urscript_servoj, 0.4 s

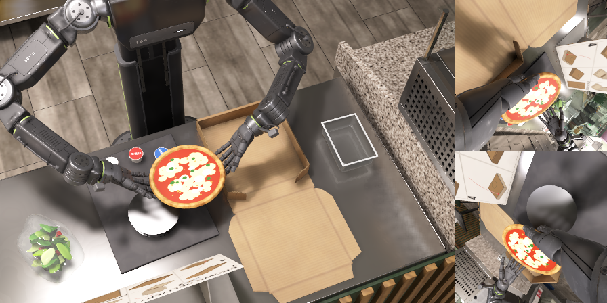R joints 54 65 -73 100 138 -43 89, 500 -154 175, 9 98 18, 19 16 -97, 38, tips 57 74 73, 28 120 82, 5 129 85, -19 122 81, -41 101 73. L joints 30 40 -38 106 91 -54 123, 499 37 172, 11 -98 16, -18 14 97, 39, tips 58 -74 73, 28 -121 81, 5 -129 85, -19 -123 81, -40 -101 73. Torso joints 833. Base. Camera 1393 -306 1736, -49 20 -85, 35 94 2
servoj([0.9502, 1.1323, -1.2693, 1.7412, 2.4011, -0.7509, 1.5577]) # right
rq_move(135) # right
set_thumb([0.057, 0.074, 0.073]) # right
set_index([0.028, 0.120, 0.082]) # right
set_middle([0.005, 0.129, 0.085]) # right
set_ring([-0.019, 0.122, 0.081]) # right
set_little([-0.041, 0.101, 0.073]) # right
servoj([0.5234, 0.6925, -0.6703, 1.8466, 1.5901, -0.9372, 2.1501]) # left
rq_move(132) # left
set_thumb([0.058, -0.074, 0.073]) # left
set_index([0.028, -0.121, 0.081]) # left
set_middle([0.005, -0.129, 0.085]) # left
set_ring([-0.019, -0.123, 0.081]) # left
set_little([-0.040, -0.101, 0.073]) # left
set_torso([0.833])
set_base([0.000, 0.000, 0.0000])

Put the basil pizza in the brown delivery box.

servoj([1.0163, 1.0486, -1.3995, 1.9443, 2.1626, -0.5056, 1.8447]) # right
rq_move(141) # right
set_index([0.028, 0.118, 0.083]) # right
set_middle([0.005, 0.128, 0.086]) # right
set_ring([-0.019, 0.120, 0.083]) # right
set_little([-0.041, 0.102, 0.072]) # right
servoj([0.3384, 0.9093, -0.4908, 1.9131, 1.8345, -0.9672, 1.9475]) # left
rq_move(134) # left
set_thumb([0.057, -0.074, 0.073]) # left
set_index([0.028, -0.119, 0.083]) # left
set_middle([0.005, -0.129, 0.086]) # left
set_ring([-0.019, -0.119, 0.084]) # left
set_little([-0.040, -0.101, 0.072]) # left
set_base([0.000, 0.000, 0.0003])
